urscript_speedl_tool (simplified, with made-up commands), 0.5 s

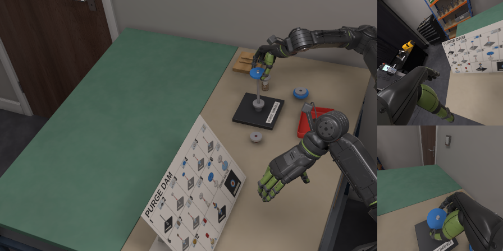R 121 1254 1514, -46 87 -19, -38 0 93, 37, tips 16 8 124, 15 76 125, 6 45 63, -10 43 56, -22 42 51. L 131 1095 860, 0 100 0, 98 0 21, 96, tips 15 12 123, 21 -106 124, 4 -106 125, -13 -107 122, -28 -104 102. Base. Camera 1459, -7 70 71, 99 10 0

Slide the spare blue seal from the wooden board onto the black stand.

right: speedl(in_tool([-0.018, 0.001, 0.033, 0.00, 0.00, 0.00]), a=5)
right: rq_move(197)
right: set_thumb([0.000, 0.000, 0.000])
right: set_index([0.000, 0.000, 0.000])
right: set_middle([0.000, 0.000, 0.000])
right: set_ring([0.000, 0.000, 0.000])
right: set_little([0.000, 0.000, 0.000])
left: speedl(in_tool([0.000, 0.000, 0.000, 0.00, 0.00, 0.00]), a=5)
left: rq_move(0)
left: set_thumb([0.000, 0.000, 0.000])
left: set_index([0.000, 0.000, 0.000])
left: set_middle([0.000, 0.000, 0.000])
left: set_ring([0.000, 0.000, 0.000])
left: set_little([0.000, 0.000, 0.000])
set_base([0.000, 0.000, 0.000])
